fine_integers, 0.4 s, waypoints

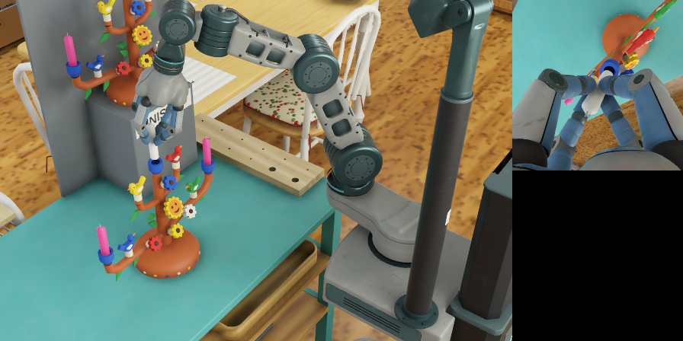R 522 295 1193, 18 21 -96, -98 -3 -19, 13, tips 0 -16 157, 16 0 157, 0 16 158, -17 0 157. Base. Camera -417 1143 2072, 49 -62 -62, -79 -61 -1
52219,29538,119284,-20681,19749,186,1303,0,-1591,15734,1565,0,15698,0,1612,15779,-1652,0,15730,0,0,0

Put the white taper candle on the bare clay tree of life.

52327,29430,117395,-20605,19701,240,0,0,-544,15182,156,0,14982,0,-110,14842,-82,0,14909,1,9,-1
